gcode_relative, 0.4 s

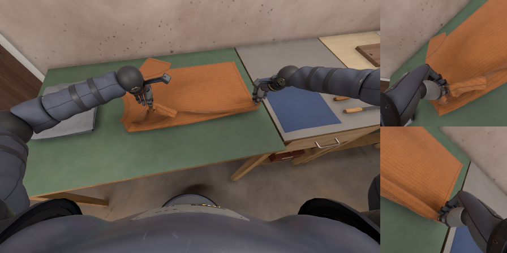R 607 -322 887, -19 -3 -98, 97 17 -20, 0, tips 15 38 126, 21 52 126, 4 51 126, -13 47 121, -28 49 110. L 535 170 963, -14 -2 -99, -98 -17 14, 0, tips 16 -41 125, 21 -54 127, 3 -50 125, -12 -47 122, -28 -49 110. Base. Head 0 60. Camera 117 0 1492, 50 0 -87, 0 -100 0

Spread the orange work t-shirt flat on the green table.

T1 G91 G1 X4.1 Y1.1 Z0.0
T2 G91 G1 X12.2 Y1.7 Z-0.9 A0.0 B0.5 C0.0 S0.1
